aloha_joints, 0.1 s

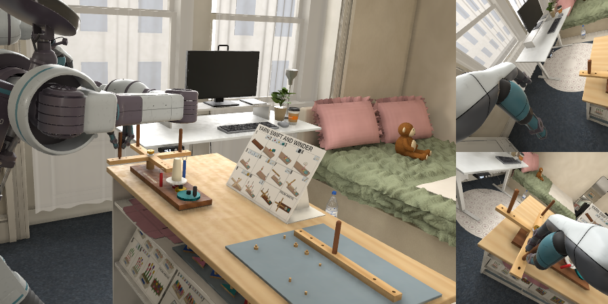R joints 107 -6 -95 99 50 -101 112, 563 309 154, 0 0 -100, 99 -15 0, 5, tips 21 44 153, 34 68 154, 9 70 154. L joints 71 119 -40 130 80 -67 61, 454 576 382, 0 0 -100, -82 -57 0, 119, tips 21 14 152, 30 -130 154, 6 -130 154. Torso joints 487. Base. Camera -526 -1398 755, 68 67 -29, 71 -70 7
[1.231, 2.074, -0.694, 2.270, 1.402, -1.164, 1.071, 1.00, 0.021, 0.014, 0.152, 0.030, -0.130, 0.154, 0.006, -0.130, 0.154, 1.868, -0.098, -1.658, 1.732, 0.878, -1.763, 1.947, 0.04, 0.021, 0.044, 0.153, 0.034, 0.068, 0.154, 0.009, 0.070, 0.154, 0.487, 0.000, 0.000, 0.000]

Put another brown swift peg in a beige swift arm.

[1.233, 2.076, -0.694, 2.270, 1.403, -1.163, 1.070, 1.00, 0.021, 0.014, 0.152, 0.030, -0.130, 0.154, 0.006, -0.130, 0.154, 1.856, -0.098, -1.658, 1.732, 0.864, -1.766, 1.945, 0.00, 0.020, 0.050, 0.151, 0.033, 0.065, 0.153, 0.009, 0.066, 0.153, 0.486, 0.000, 0.000, 0.000]
